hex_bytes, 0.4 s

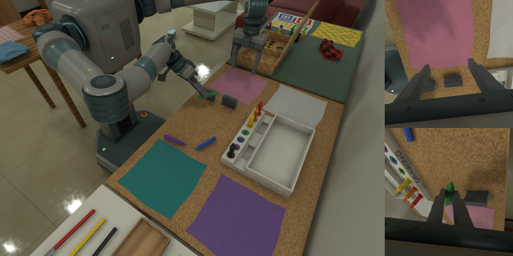R 53 605 721, 60 80 -2, -42 34 84, 18. L 236 562 850, 0 100 0, 84 0 -54, 89. Base. Camera 711, 0 76 66, 100 0 0

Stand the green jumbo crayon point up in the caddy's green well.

77D6B678E85286B494EB18008008008008008004E6800800800
